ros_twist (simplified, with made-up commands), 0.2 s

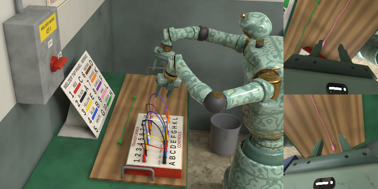R 640 -119 123, 24 11 -96, 96 -13 23, 52. L 600 168 120, 28 -21 -94, -92 -34 -20, 52. Base. Camera 514 1768 993, 10 -87 -48, -99 -12 1

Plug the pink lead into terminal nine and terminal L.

right_twist: {linear: {x: 0.003, y: -0.059, z: -0.037}, angular: {x: -0.65, y: 0.10, z: 0.13}}
right_gripper: {position: 0.052}
left_twist: {linear: {x: 0.036, y: 0.019, z: -0.040}, angular: {x: 0.63, y: 0.23, z: -0.32}}
left_gripper: {position: 0.052}
cmd_vel: {linear: {x: 0.000, y: 0.000}, angular: {z: 0.00}}
